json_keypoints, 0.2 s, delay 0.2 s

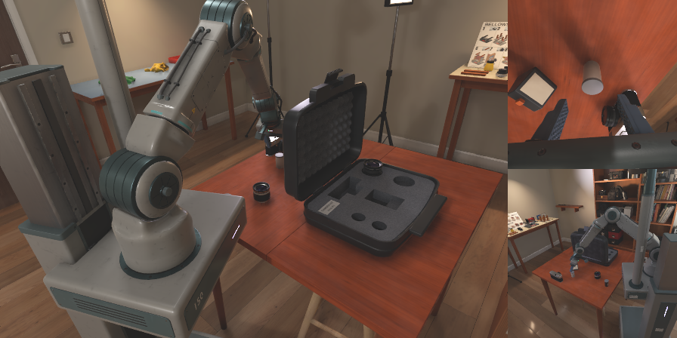R 151 638 839, 6 41 -91, -99 14 0, 64. Base. Camera 420 -395 1342, -30 82 -49, 95 30 -7
{"arm": {"points": [144.4, 588.6, 947.5, 193.0, 632.5, 838.5, 109.3, 644.2, 838.6]}, "base": [0.0, 0.0, 0.000]}

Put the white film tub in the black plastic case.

{"arm": {"points": [144.2, 592.2, 932.2, 188.2, 636.5, 823.1, 114.6, 647.4, 823.3]}}
